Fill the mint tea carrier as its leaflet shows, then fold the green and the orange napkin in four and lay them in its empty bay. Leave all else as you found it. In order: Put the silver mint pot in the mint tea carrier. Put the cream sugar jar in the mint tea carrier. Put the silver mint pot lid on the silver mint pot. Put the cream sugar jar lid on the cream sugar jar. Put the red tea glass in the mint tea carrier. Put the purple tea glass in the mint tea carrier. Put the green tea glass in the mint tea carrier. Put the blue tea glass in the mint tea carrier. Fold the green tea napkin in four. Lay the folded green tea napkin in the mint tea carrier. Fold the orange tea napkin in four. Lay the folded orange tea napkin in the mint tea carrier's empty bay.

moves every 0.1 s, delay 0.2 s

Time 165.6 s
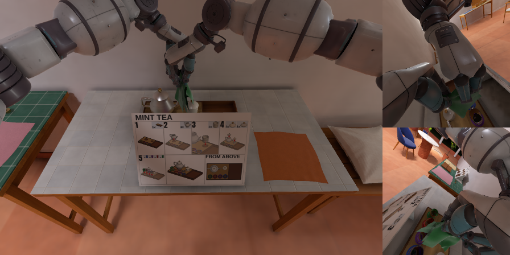C549 R492600392500599510400499504000t521549654i530568656m506566657e614548327 L492601410502599490400501493000t522458654i530439654m506437653e401554329 E500549

B503463500
B503465499
B503468499
B503470500
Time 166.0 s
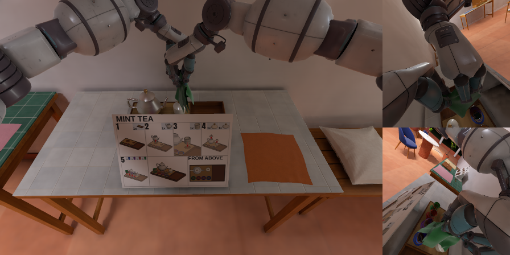C549 R492600392500599510400499504000t521549654i530568656m506566657e614548327 L492601410502599490400501493000t522458654i530439654m506437653e401554329 E500549

B503473500
B502477500
B502482500
B501487500
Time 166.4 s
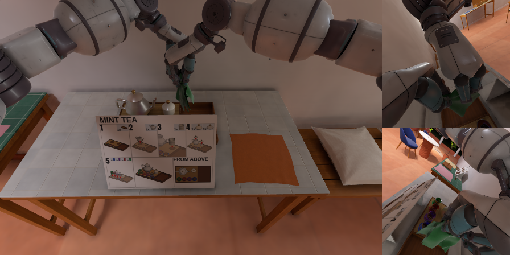C549 R492600392499599510400499504000t521549654i530568656m506565657e613548327 L492601410502599490400501494000t522458654i530439654m506437653e400554329 E500549

B501491500
hold
hold
hold
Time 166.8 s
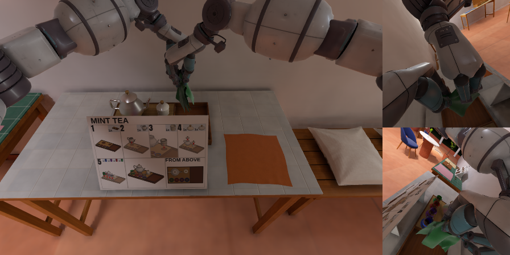C549 R492600392499599510400499504000t521549654i530568656m506565657e612548327 L492601410502599490400501494000t522458654i530439654m506437653e399554329 E500549

R499500500 L499500500
hold
hold
hold
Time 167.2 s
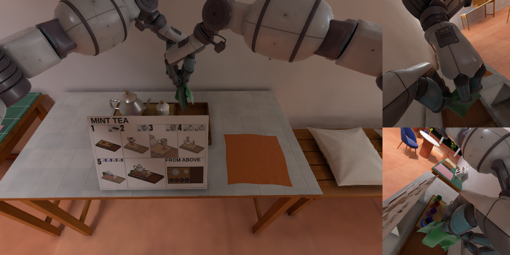C549 R492600392500599510400499504000t521549654i530568656m506565657e613548327 L493601410502599490400501493000t521458654i530439654m506437653e399554329 E500549

hold
hold
hold
hold
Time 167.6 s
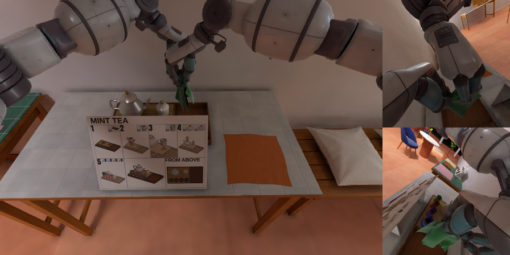C549 R492600392500599510400499504000t521549654i530568656m506565657e612548327 L493601410502599490400501493000t521458654i530439654m506437653e399554329 E500549

hold
hold
hold
hold
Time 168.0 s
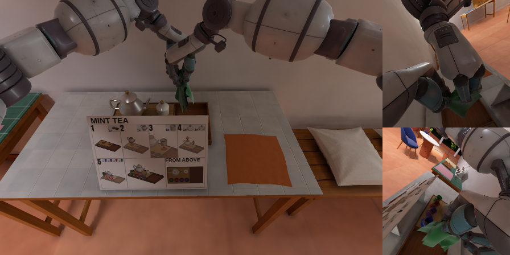C549 R492600392500599510400499504000t521549654i530568656m506565657e612548327 L493601410502599490400501494000t521458654i530439654m506437653e399554329 E500549

hold
hold
hold
hold
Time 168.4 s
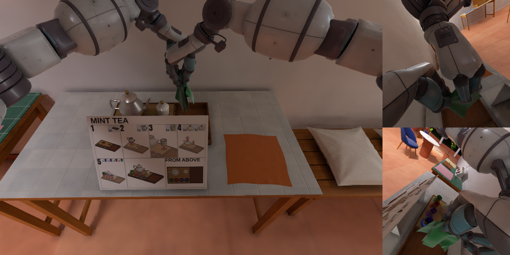C549 R492600392500599510400499504000t521549654i530568656m506565657e612548327 L493601410502599490400501494000t521458654i530439654m506437653e399554329 E500549

hold
R501503500 L501502500
R512512501 L511511502500500501500
R524523502500500500500 L524522503
R536532504 L536531504
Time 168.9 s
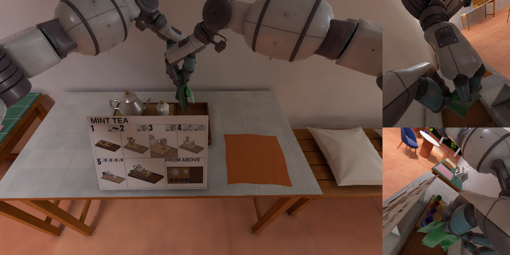C549 R493601392500599510400499504000t521549654i530568656m506565657e614549326 L493601410502599490400501493000t521458654i530439654m506437653e401555330 E500549

R542536505e523517484 L542534505501500501500e532513510
R544538505e523516483 L543535506501500502500e536511510
R542537505t502518494e521516483 L542535505e539513510
R542539504t502519493e519518484 L541537504501500501500e540516508
